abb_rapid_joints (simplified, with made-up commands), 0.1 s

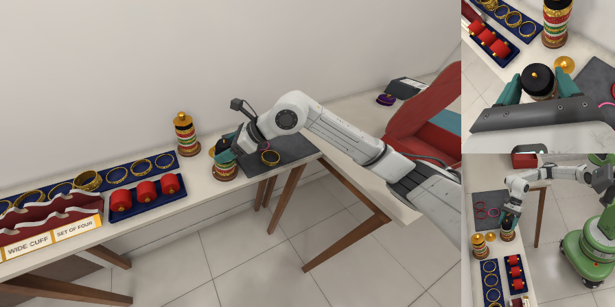R joints 85 57 -81 114 -108 66 -13, 804 -81 1002, 59 39 -71, 56 -83 0, 67. Torso joints 449. Base. Camera 504 143 1372, 53 -45 -72, -64 -77 0
MoveAbsJ [85.1,57.4,-81.0,114.2,-108.2,65.8,-13.1], v10, fine, tool0;
g_MoveTo 67.1;
Set_torso [448.9];
Set_base [0.0,0.0,0.0];

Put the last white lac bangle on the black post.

MoveAbsJ [85.3,56.9,-81.5,113.9,-108.8,65.9,-13.5], v50, fine, tool0;
g_MoveTo 78.1;
Set_torso [449.9];
Set_base [0.0,0.2,0.0];
